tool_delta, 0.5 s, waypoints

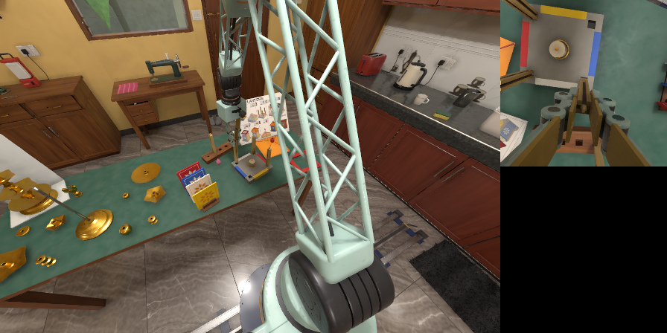R -86 610 730, 0 100 -1, -79 0 -62, 17. Camera 1585, 0 75 66, 100 0 0

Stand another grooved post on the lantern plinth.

R500500503500499500483
